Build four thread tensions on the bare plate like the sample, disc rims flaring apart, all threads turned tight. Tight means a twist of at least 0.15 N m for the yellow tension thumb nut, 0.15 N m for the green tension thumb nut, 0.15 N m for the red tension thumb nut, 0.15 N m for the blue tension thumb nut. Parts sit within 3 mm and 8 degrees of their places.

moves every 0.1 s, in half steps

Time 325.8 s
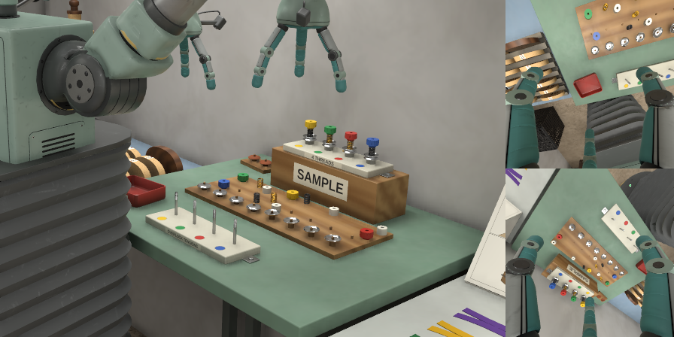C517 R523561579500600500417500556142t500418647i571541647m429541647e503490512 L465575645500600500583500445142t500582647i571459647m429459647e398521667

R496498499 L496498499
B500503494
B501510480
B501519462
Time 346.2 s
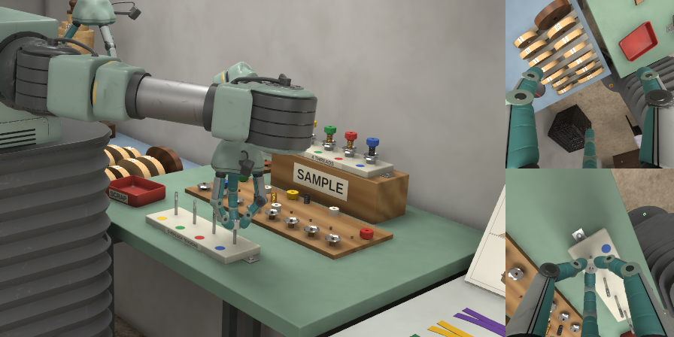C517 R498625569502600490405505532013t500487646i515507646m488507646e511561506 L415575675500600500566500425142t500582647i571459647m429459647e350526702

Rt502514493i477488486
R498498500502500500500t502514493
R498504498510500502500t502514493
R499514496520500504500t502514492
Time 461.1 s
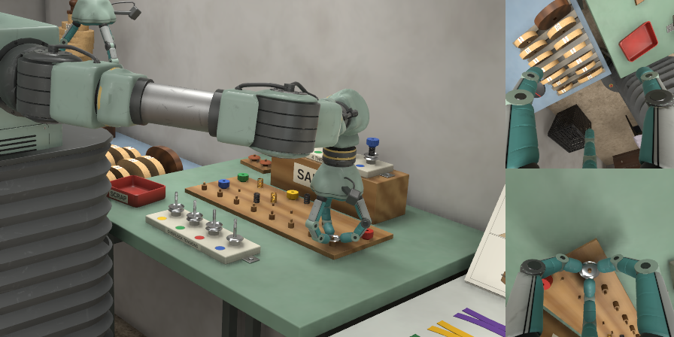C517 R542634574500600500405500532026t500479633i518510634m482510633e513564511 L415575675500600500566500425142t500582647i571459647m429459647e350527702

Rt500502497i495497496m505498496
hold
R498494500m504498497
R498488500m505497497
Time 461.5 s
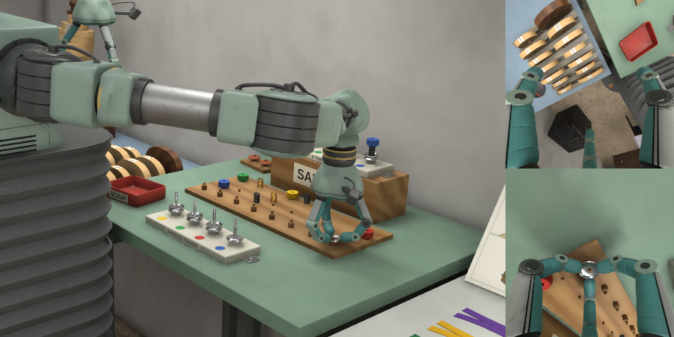C517 R542634574500600500405500532025t500479632i517510632m483510632e513564511 L415575675500600500566500425142t500582647i571459647m429459647e350527702

R498476500t500504498i495497497
R498462500i494497496m506496497
R484444497500502500500t500505498i493496496m507496496
R462428495
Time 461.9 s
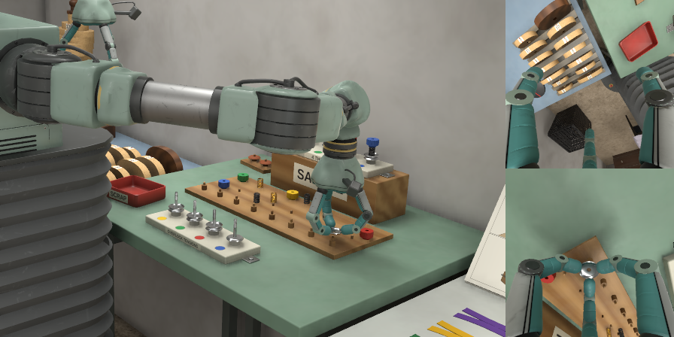C517 R542630574500600500405500532025t500479632i517510632m482510632e513562510 L415575675500600500566500425142t500582647i571459647m429459647e350527702

R432426492t500506497i492495495m508495495
R406436489
R389454486
R379470484
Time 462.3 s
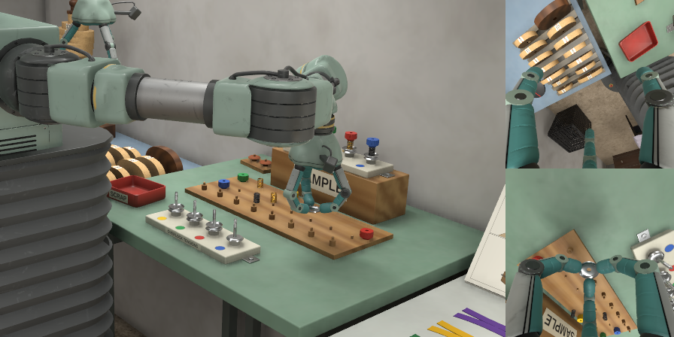C517 R529619572500600500405500533025t500479632i517509632m482509632e511558504 L415575675500600500566500425142t500582647i571459647m429459647e350527702

R377482485
R375492485
R377502483
R377514483
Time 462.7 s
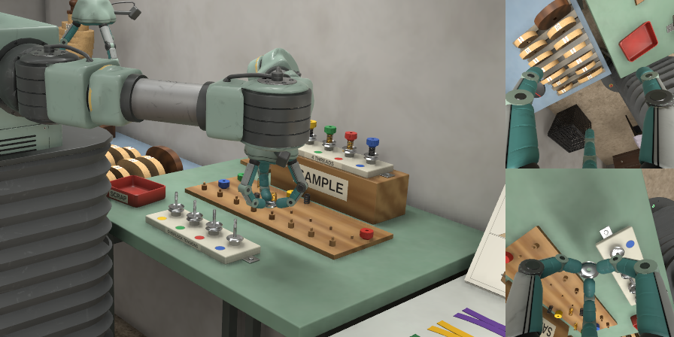C517 R509618570501600500405501533025t500479632i517509632m482509632e509559499 L415575675500600500566500425142t500582647i571459647m429459647e350527702

R401522488
R436526492
R470520497
hold
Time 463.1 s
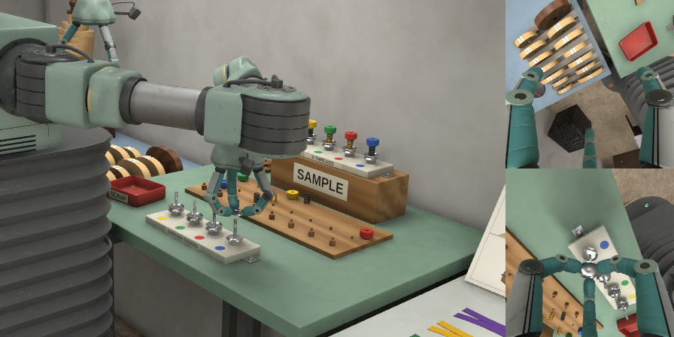C517 R497622568500600500406500533025t500479632i517509632m482509632e509561499 L414575675500600500566500425142t500582647i571459647m429459647e350527702

hold
hold
hold
R498500498
R500502498i493495495
